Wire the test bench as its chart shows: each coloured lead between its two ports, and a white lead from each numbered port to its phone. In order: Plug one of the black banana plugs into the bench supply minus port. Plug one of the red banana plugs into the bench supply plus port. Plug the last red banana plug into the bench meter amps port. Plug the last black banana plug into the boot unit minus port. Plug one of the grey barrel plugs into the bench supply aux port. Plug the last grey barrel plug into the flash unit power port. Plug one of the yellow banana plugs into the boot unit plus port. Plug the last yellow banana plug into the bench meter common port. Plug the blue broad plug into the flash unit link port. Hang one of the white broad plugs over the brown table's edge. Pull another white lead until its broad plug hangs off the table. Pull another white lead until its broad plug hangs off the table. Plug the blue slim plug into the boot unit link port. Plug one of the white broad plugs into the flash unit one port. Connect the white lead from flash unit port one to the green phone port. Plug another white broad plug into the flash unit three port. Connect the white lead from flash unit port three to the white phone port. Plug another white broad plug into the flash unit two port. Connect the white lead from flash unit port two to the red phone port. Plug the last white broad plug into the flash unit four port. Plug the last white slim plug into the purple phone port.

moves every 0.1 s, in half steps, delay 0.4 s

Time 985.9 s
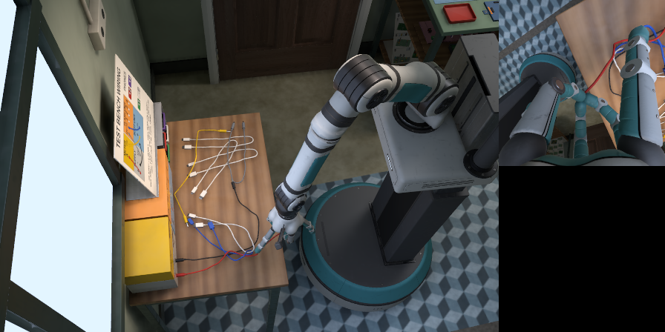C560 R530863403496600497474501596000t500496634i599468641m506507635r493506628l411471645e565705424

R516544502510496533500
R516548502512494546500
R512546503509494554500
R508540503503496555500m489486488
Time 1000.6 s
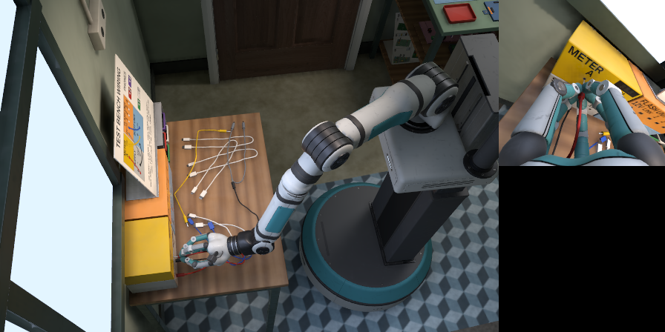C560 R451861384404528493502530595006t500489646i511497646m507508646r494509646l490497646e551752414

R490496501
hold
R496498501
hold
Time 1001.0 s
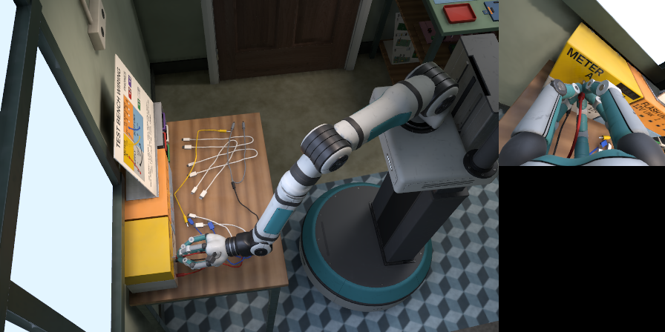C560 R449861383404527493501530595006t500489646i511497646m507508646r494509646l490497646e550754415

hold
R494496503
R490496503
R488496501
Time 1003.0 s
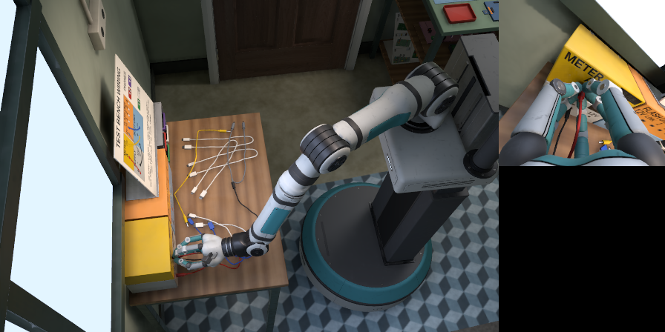C560 R447861383404526493501530595009t500487646i513496646m507510647r492510646l488496647e550755415

Rt500494501i506498501r496505501l493498501
Rm502503501
Rr499502500
R504496502t500498500i502499500m501502500r498502500l498499500
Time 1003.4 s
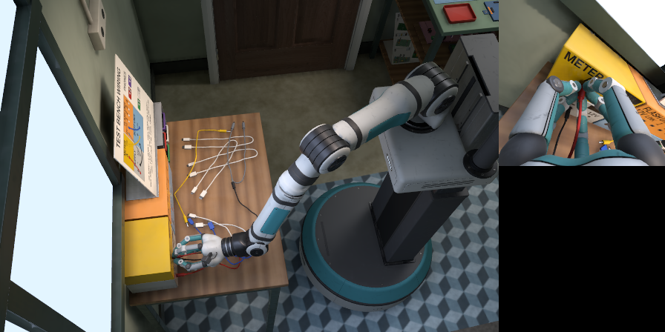C560 R447861383404527493501530595021t500481646i518495646m511514646r490514646l483494646e550755415

R514492504t500495500i505498500m503505500r497505500l495498500
R528486503t500495500i505498500r497505500l495498500
R544478503t500496500m503504500l496499500
R554468507500500498500
R564450508501500494500
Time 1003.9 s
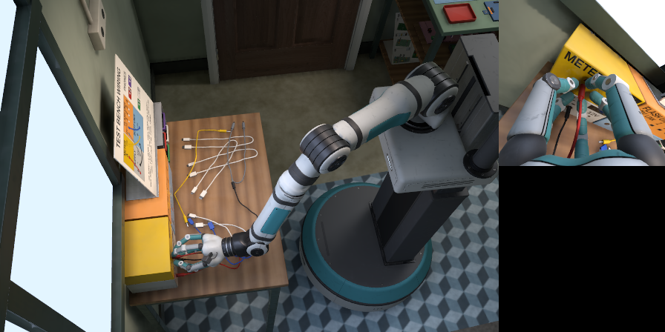C560 R448860384404527493501530595030t500476647i522493646m513518646r486518646l478493646e550754415

R571432511501500490500
R582424518496502485500
R591426529488504482500
R599444545478510481500
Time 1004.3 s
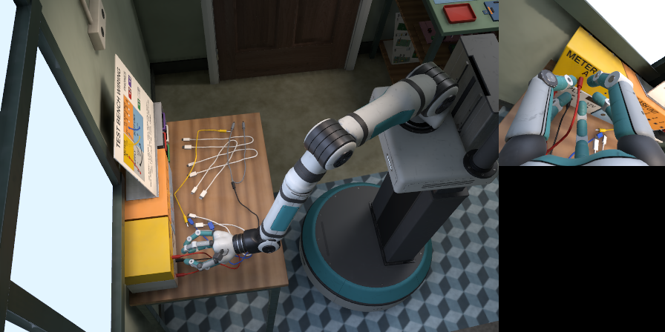C560 R457856384404528492501530595039t500472647i526492647m516522646r484522646l474492647e552747413

R601462561466514480500
R602476569461518477500
R600482573459522477500
R594486568460522479500
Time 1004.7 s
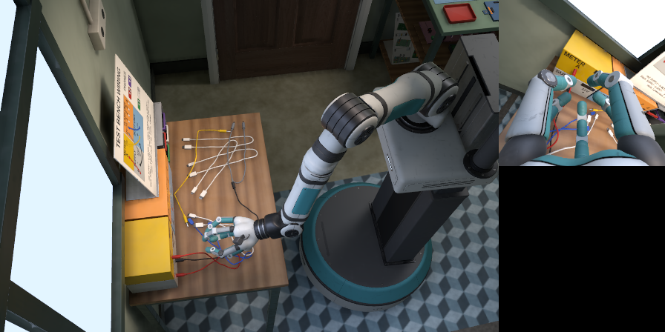C560 R479840391409540492508537592039t500472647i526492647m516522646r484522646l474492647e562718415

R585488561464522481500
R563490544473518487500
R539494529485512492500
R516498514493506495500
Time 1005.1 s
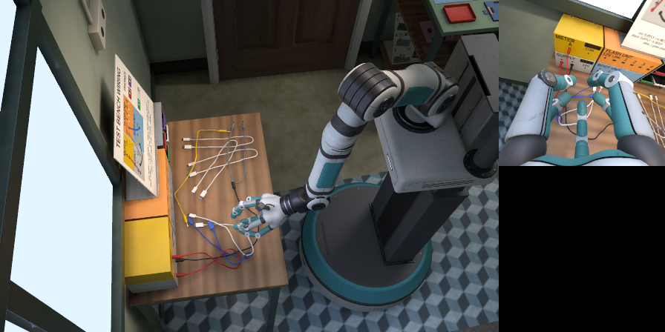C560 R498836404414551491526557578039t500472647i526492647m516522646r484522646l474492647e567706420

R505498505
hold
hold
Ri501500500r499501500l499500500
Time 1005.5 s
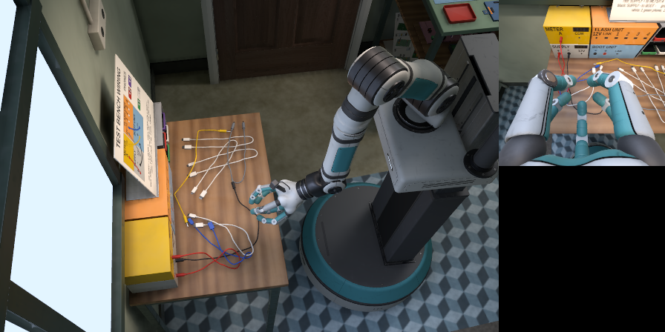C560 R509835412418557491539566564039t500472647i526492647m516522646r484522646l474492647e571699425

Rt500491503i513496504m505507503r494507503l487496504
Rt500474505i543486505m517524506r483524506l461487505
Rt500454504i565479496m528539504r474536504l439480498
Rt500449498i565479486m528539499r473538499l432478484
Ri550484478m523531494r477531494l453485483
Rt500480495
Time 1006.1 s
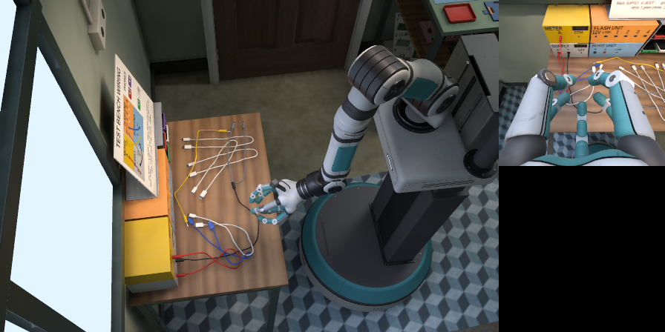C560 R509835412418557491540567563057t500463649i539488651m521529650r479529649l462488651e571698425

Rt500491497i514495489l488496491
Ri507498494l490497492
Rl492497493
R501498504502498500500t500504500m499499500r501498500
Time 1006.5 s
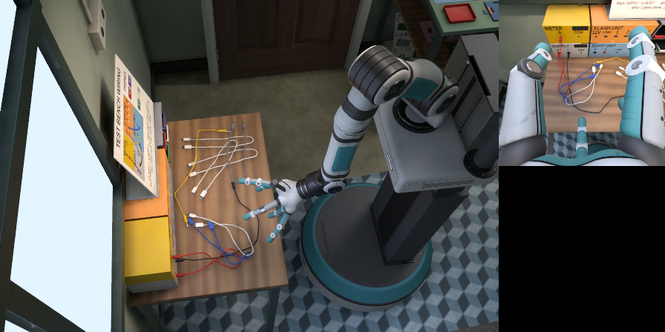C560 R509835412418557491540567563151t500415648i603467637m549567649r452567649l399467639e571698425

R499502510508492497500t500508500m497496500r503495500
R494508515519486490500t500511500m495493500r505493500
R487516527536472482500t500511500m494492500r506492500
R481522538551456476500t500510500m494492500r507492500
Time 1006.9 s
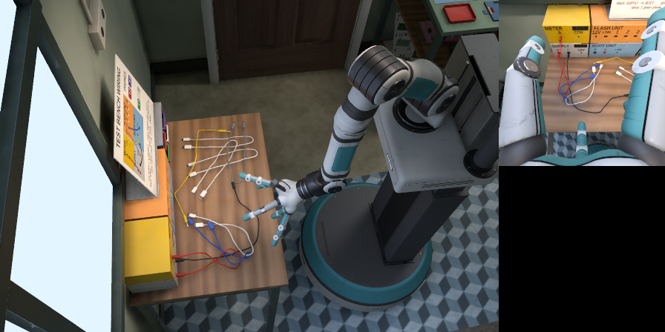C560 R509835412418557491540566564158t500409646i613464629m553572647r448572646l388464630e571698425

R478526546558444473500t500507500m494492500r507491500
R478530548560434473500t500505500m494492500r507491500
R476532549554426472500t500505500m494492500r507490500
R475532551548420470500t500506500m494491500r507491500
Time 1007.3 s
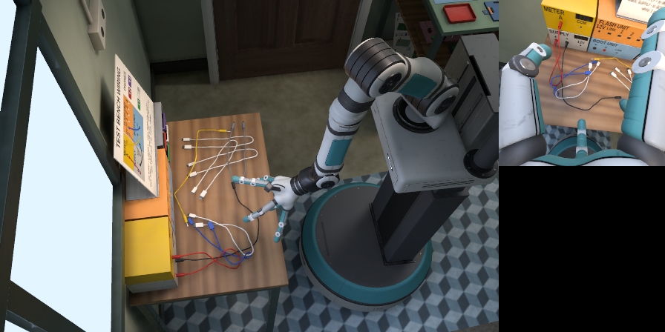C560 R507838416426566491533548582142t500422647i613464629m547564647r453564647l387463629e570697429

R475530551546418471500t500507500m494491500r507490500
R476528547543420475500t500508500m494491500r507490500
R484520532531440482500t500508500m493491500r507490500
R494508517515466490500t500508500m493491500r507490500
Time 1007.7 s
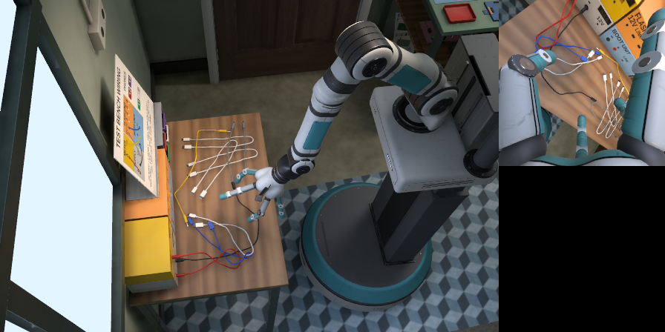C560 R501847427449585490481501598117t500430647i613464629m539554647r463551647l387463629e564697443

R499504510509480495500t500508500m493491500r507490497
R499504510509482495500t500508500m493491497r507490493
R499506510508486497500t500509500m493490493r507491490
R499502506504492499500t500510500m493490490r506492489
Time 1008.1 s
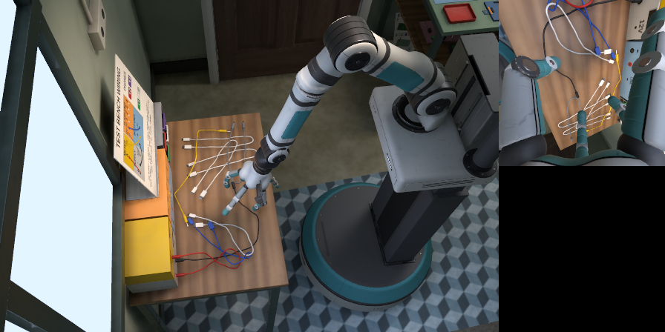C560 R498852434466594492439485578093t500440647i613464629m532543647r471540647l387463629e560700448

Rt500511497m494491488r506492492
Rt500511493m494492492r506491496
Rt500511489m494492495r506491498
Rt500511489m493492499r503495500
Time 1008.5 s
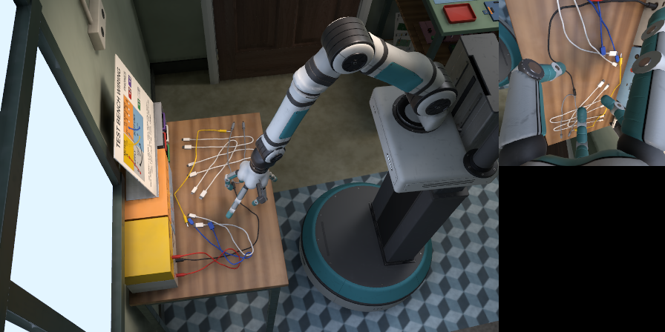C560 R498853436469595493431482570066t500450647i613464629m523531641r480528637l387463629e558701449

Rt500511492m495494499r503495499
Rt500510496m497496500r503496500
Rt500508499m497496500
Rt500506500m498497500
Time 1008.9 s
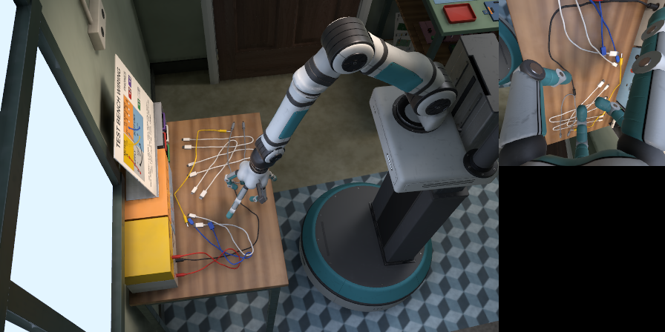C560 R498853436469595494431482570041t500465636i613464629m516521633r486519633l387463629e559701449

Rt500505500
R500500504502496500500t500501500
R497504508506488497500t500503498i499500501m498497498r502498498l502501502
R494506513511478493500t500501500i499500500m500499500r500501500l500501500
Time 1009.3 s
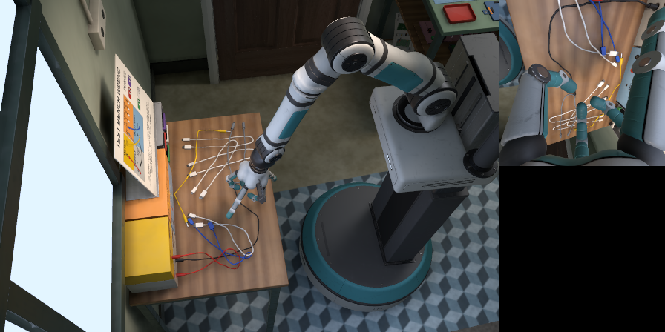C560 R498853436469595494431482570027t500476633i613464629m512517633r489515633l387463629e559701449

R494510517515466492500t500501500m500499500r500500499
R492512519516460488500t500503499i498500501m499498499r501498499l502501502
R489512521516456486500t500506497i497501503m497496497r503496497l505501504
R487512523514452484500t500501501i504499496m501501501r499501501l499499500
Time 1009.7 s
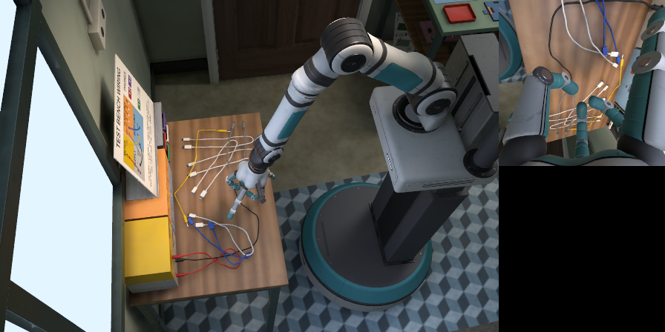C560 R497854437471595495426481565022t500479632i613464629m511515632r490514632l388463629e558701449

R487514525512450483500i505498495m501502501
R487520527510446481500t500498502i506498494m502503502r498503502
R486528529506442481500i502499498
R487540527502446482500i502499498
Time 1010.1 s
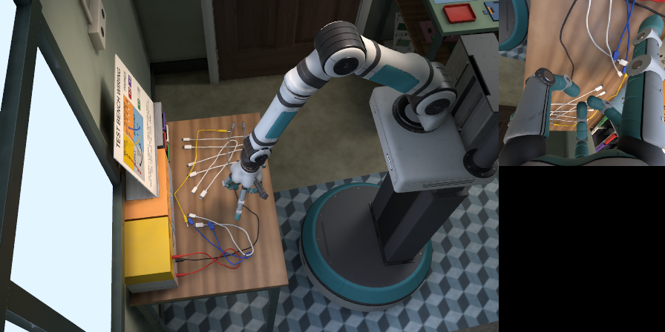C560 R494857441482598499407483532016t500483631i607465634m509512631r491513631l391465632e554706450

R491554521500462486500
R497562512499478492500i504499496
R499566506
R502558502
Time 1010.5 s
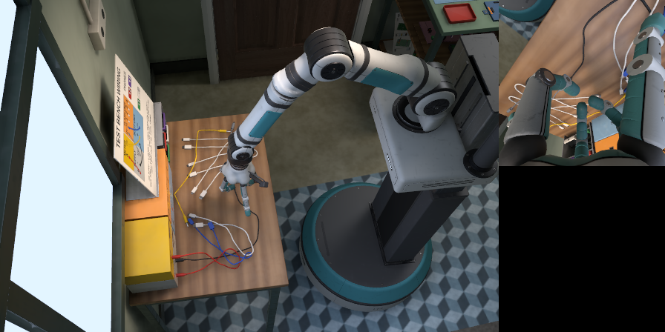C560 R492863446495600500400495496022t500481633i609465633m511515632r489515632l387463629e550712453

R502544502
R502526502
R502512502
hold
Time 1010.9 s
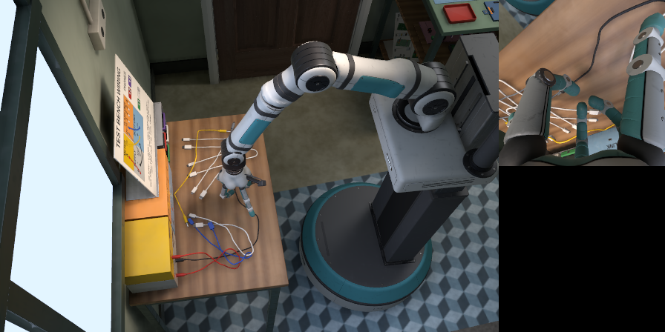C560 R491877448501600499402501481022t500481633i609465633m511515633r489515632l387463629e543725454

R502498500
hold
hold
R502498502500498500500
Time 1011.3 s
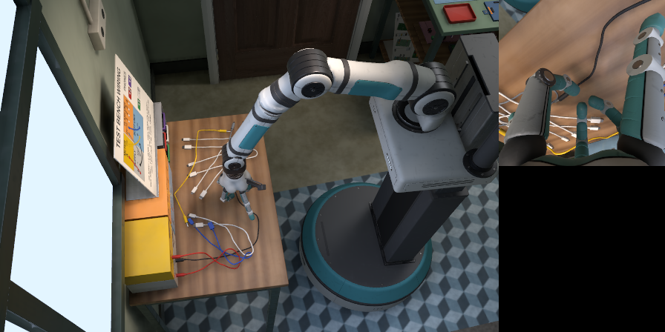C560 R491882448500600499402500481022t500481633i609465633m511515633r489515632l387463629e541730454

hold
hold
R502510502
R502522502
R500530502
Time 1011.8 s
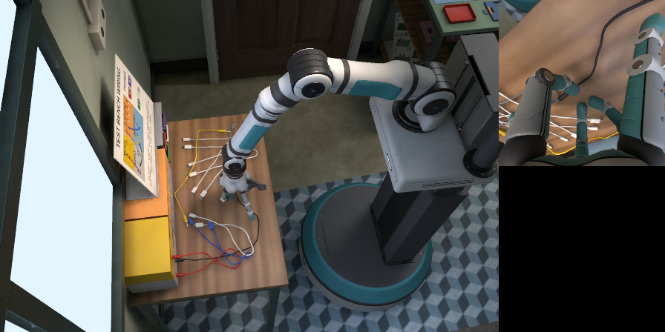C560 R491882448500600500402500481022t500481633i609465633m511515633r489515632l387463629e541730454

R498530502
R502528502
R502520502502500502500
R502514502
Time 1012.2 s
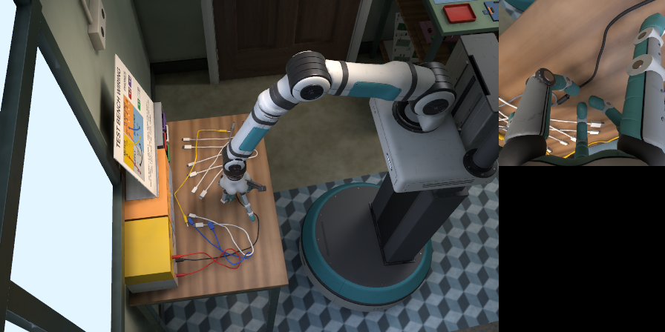C560 R491885448500600500402500481022t500481633i609465633m511515633r489515632l387463629e540733454

R502510502
R502506502
hold
Ri506498495
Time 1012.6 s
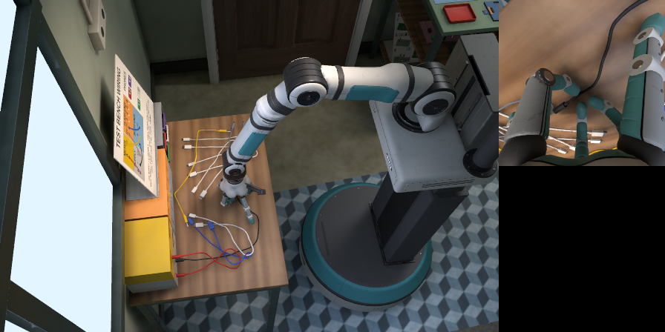C560 R490891448500600500402500481022t500481633i609465633m511515633r489515632l387463629e539739453

hold
hold
Ri501499499
Rt500503500m498497500r502497500
